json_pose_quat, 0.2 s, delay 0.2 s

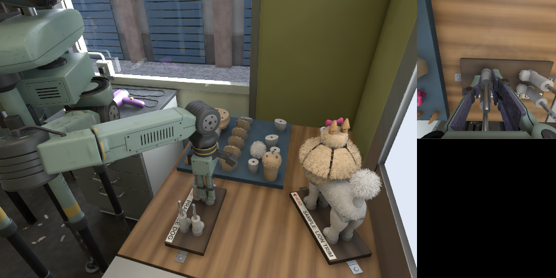R 549 -200 67, 0 -1 -100, -37 -93 1, 21. Base. Camera 538 -744 631, 3 82 -57, 99 -9 -7
{"arm": {"position": [0.549, -0.200, 0.067], "rotation": [0.003, 0.982, -0.187, 0.001], "gripper": 0.021}, "base": [0.000, 0.000, 0.000]}

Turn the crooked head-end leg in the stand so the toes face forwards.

{"arm": {"position": [0.548, -0.200, 0.067], "rotation": [0.003, 0.971, -0.239, -0.001], "gripper": 0.018}}
